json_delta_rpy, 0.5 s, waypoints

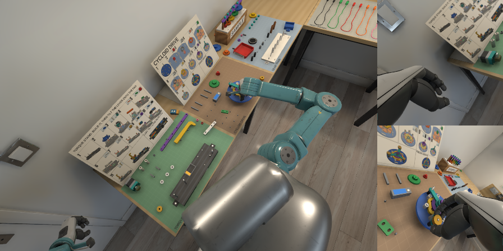R 348 -551 91, 0 0 -100, 40 -92 -1, 22, tips 14 28 124, 25 65 125, 6 64 126. L 571 318 143, -1 0 -100, -95 30 1, 16, tips 15 -31 125, 24 -63 126, 7 -63 126. Base. Camera 156 47 916, 36 -33 -87, -83 -55 -13

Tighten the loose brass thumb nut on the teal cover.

{"right": {"position": {"x": -1.0, "y": -0.7, "z": 0.4}, "rotation": {"roll": 0.2, "pitch": -0.2, "yaw": 63.6}, "grip": 0.32, "thumb": {"thumb_x": 0.9, "thumb_y": -3.3, "thumb_z": 0.0}, "index": {"index_x": -1.0, "index_y": 5.1, "index_z": 0.0}, "middle": {"middle_x": 0.0, "middle_y": 5.1, "middle_z": 0.0}}, "left": {"position": {"x": 0.3, "y": 0.3, "z": 0.1}, "rotation": {"roll": -0.2, "pitch": -0.7, "yaw": 0.5}, "thumb": {"thumb_x": 0.1, "thumb_y": 0.6, "thumb_z": 0.0}, "index": {"index_x": 0.0, "index_y": -0.1, "index_z": 0.0}, "middle": {"middle_x": 0.0, "middle_y": -0.1, "middle_z": 0.0}}, "base": {"forward": 0.2, "left": 0.5, "turn_left": 0.0}}
